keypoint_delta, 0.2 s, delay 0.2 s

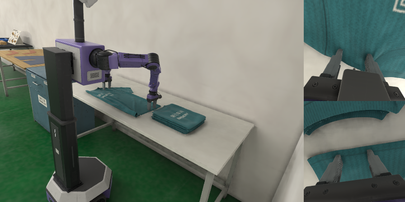R 59 679 1496, 0 100 0, -65 0 -76, 59. L -401 680 1890, 0 100 0, -66 0 -75, 56. Base. Camera 696, 3 38 92, 100 -9 0

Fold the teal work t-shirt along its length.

R500503500 L500505500 B500500500
